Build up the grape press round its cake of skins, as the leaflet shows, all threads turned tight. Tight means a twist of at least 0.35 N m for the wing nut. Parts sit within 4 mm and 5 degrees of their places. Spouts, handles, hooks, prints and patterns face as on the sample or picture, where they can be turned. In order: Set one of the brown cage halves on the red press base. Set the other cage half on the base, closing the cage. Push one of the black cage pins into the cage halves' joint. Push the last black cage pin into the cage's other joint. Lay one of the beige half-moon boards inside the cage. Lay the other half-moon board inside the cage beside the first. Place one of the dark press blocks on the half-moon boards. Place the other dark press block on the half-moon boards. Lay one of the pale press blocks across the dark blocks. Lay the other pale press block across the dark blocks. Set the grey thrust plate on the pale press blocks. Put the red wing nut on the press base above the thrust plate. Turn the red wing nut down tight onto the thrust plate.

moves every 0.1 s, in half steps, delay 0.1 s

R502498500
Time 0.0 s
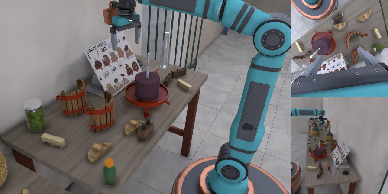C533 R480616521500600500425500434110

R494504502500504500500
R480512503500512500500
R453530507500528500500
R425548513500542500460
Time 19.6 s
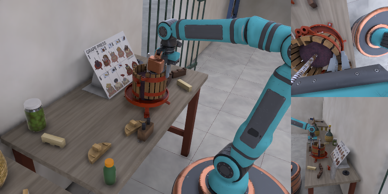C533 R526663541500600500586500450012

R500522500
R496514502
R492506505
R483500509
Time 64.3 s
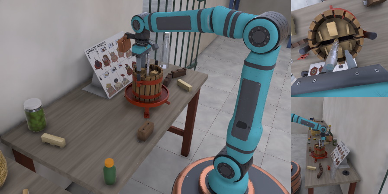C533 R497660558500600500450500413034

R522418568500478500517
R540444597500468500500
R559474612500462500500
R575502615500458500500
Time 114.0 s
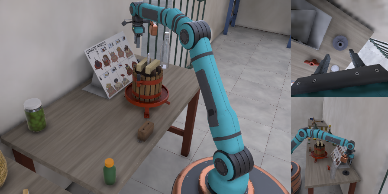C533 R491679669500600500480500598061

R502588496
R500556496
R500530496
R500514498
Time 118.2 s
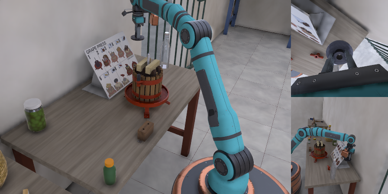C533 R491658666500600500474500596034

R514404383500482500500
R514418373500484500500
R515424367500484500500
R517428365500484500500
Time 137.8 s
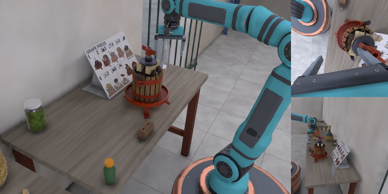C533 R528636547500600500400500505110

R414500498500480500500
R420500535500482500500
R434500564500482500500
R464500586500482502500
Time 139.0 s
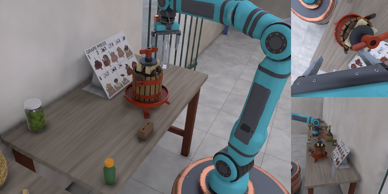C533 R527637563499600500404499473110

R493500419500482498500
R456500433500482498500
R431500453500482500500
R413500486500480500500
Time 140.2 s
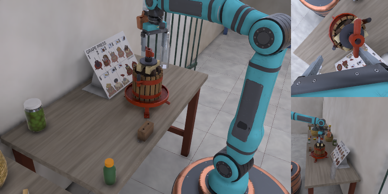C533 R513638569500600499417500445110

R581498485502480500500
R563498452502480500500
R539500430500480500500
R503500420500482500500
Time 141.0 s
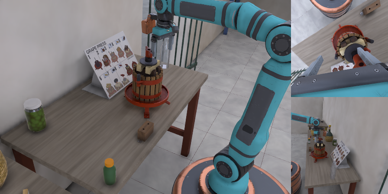C533 R520638556500600500430500428110

R410500534500482500500
R432500566498482500500
R456500585500482500500
R496500592500482502500
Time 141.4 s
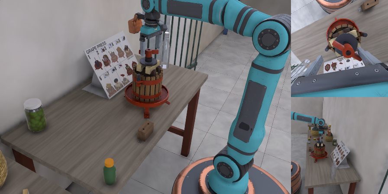C533 R507638562500600500438500421110

R529500584500482502500
R560498562500482502500
R576498535500480500500
R578498497502480500500
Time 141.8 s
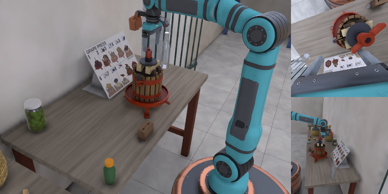C533 R511639574500600499447499415110

R570500465502480500500
R548500435502482500500
R519500419500482500500
R479500416500482498500
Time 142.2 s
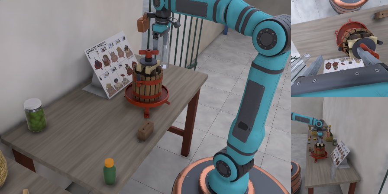C533 R521639569499600500456500410110

R451500427500482498500
R433498452500482500500
R433498476500486500500
R446498494498490500500
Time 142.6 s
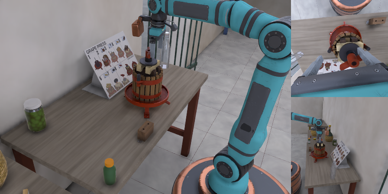C533 R514639559500600501465501406110

R462498500498492500500
R477498488500490502500
R484498473500486502500
R488498465500484502500
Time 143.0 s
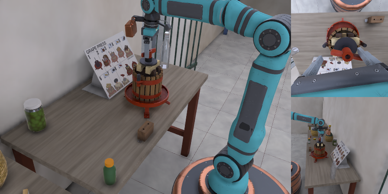C533 R507639558500600500470500404110

R490498469500486500500
R493498480
hold
hold
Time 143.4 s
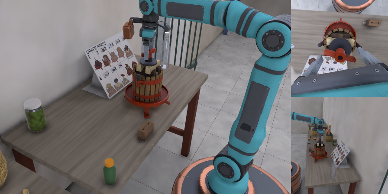C533 R505639554500600500477500403110

R502498498500500500460
R502498498500500500460
R502498498500500500467
hold
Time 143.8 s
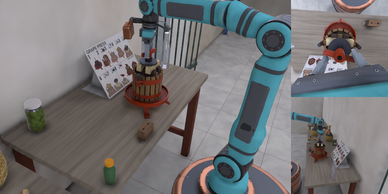C533 R505639553500600500478500403063

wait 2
R502498498500508500500
R502498498500516502500
R502498498500526502500
R502498500500532500500
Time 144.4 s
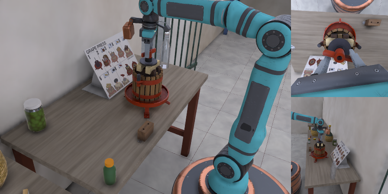C533 R506639553500600500474500403062

R502498500500536500500
R502498500500538500500
R502498498500538500500
R500498498500538500500
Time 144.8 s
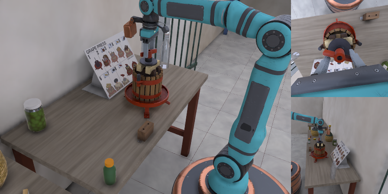C533 R506639553500600500457500410062

R500498498500538500500
R500498498500540500500
R502498498500540500500
R502498498500540500500
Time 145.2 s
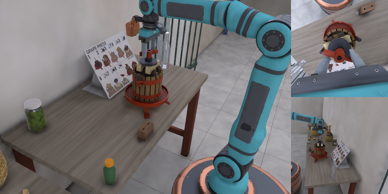C533 R506639553500600500439500421062

R502498500500538500500
R502498500500538500500
R502498500500538500500
R502498498502538500500
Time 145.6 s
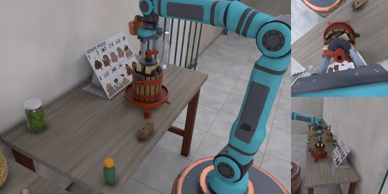C533 R506639553500600500423500436062

R502498498502540500500
R502498498500540500500
R500498500500540500500
R500498500500538500500
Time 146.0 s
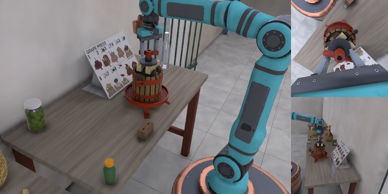C533 R506639553500600500411500454062

R500498498500538500500
R502498498500538500500
R502498498500538500500
R502498500500540500500
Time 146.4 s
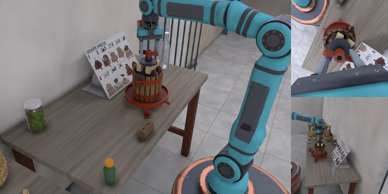C533 R505639553500600500403500474062

R502498500500540500500
R502498500500540500500
R502498498500538500500
R502498498500538500500
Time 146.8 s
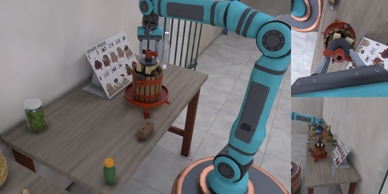C533 R505639553500600500400500496062

R502498498500532500500
R502498498500492500500
hold
hold
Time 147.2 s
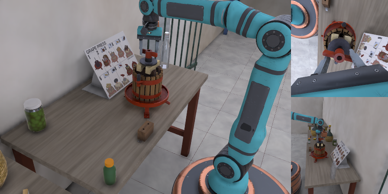C533 R506639553500600500400500509062

hold
hold
R502486500500490500540
R502470500500482500540
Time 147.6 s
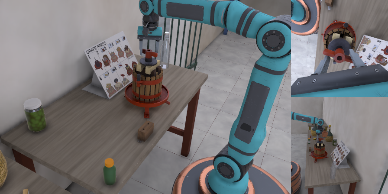C533 R506639553500600500400500502062

R502442498500480500538
R502416498500482500500
R500398498500486500500
R502394498500490500500
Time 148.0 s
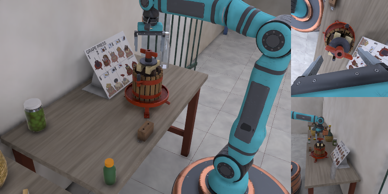C533 R506632553500600500400500493110

R502410498500492500500
R502430498
R502456498
R500474500500498500500
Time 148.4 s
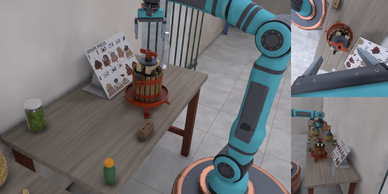C533 R506617553500600500401500487110

R500486500
hold
R502496498
hold
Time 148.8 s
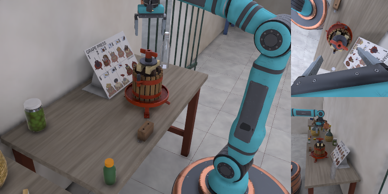C533 R505614553500600500401500486110

hold
hold
hold
hold
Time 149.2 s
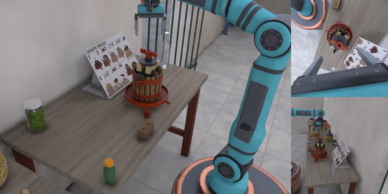C533 R506614553500600500401500486110

hold
hold
hold
hold
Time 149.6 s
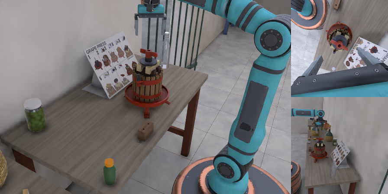C533 R506614553500600500401500486110

done
